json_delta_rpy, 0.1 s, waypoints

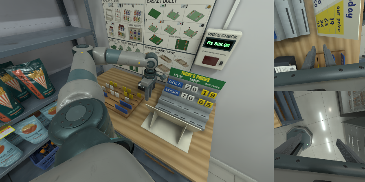R 457 -391 351, 0 0 -100, 0 -100 0, 128. L 440 466 141, 0 -1 -100, -91 -41 0, 27. Base. Head 57 41. Camera 99 72 639, 41 64 -65, 84 -54 0

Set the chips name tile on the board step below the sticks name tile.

{"right": {"position": {"x": 0.1, "y": 0.1, "z": 0.0}, "rotation": {"roll": 0.0, "pitch": -0.1, "yaw": 0.0}}, "left": {"position": {"x": -87.4, "y": 76.6, "z": -36.7}, "rotation": {"roll": 0.6, "pitch": 0.2, "yaw": 0.0}}, "base": {"forward": 0.4, "left": -0.4, "turn_left": 0.0}, "head": {"pan": -0.3, "tilt": 0.0}}
